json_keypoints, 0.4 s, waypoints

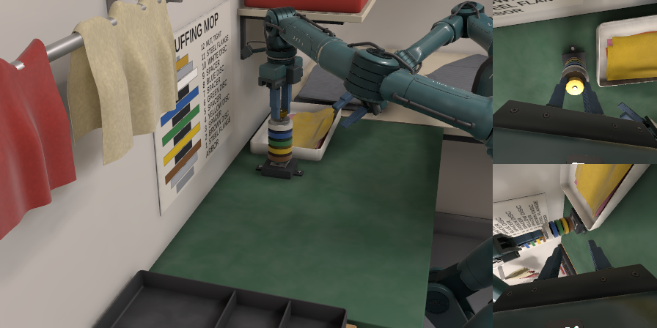R 448 -122 113, 59 66 -46, -31 -35 -89, 50. L 572 4 158, 0 0 -100, -35 -94 0, 30. Base. Camera 229 1330 700, 28 -85 -44, -95 -30 -1
{"right": {"points": [377.0, -201.5, 168.5, 458.7, -110.0, 144.2, 437.1, -134.4, 81.8]}, "left": {"points": [572.4, 3.7, 277.6, 563.7, -19.9, 157.6, 581.0, 27.2, 157.5]}, "base": [0.0, 0.0, 0.000]}

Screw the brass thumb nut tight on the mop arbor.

{"right": {"points": [377.0, -201.6, 168.4, 458.8, -110.2, 144.1, 437.1, -134.5, 81.7]}, "left": {"points": [571.5, 3.0, 277.5, 560.4, -27.0, 157.5, 582.5, 33.3, 157.6]}, "base": [-0.1, -0.2, 0.000]}
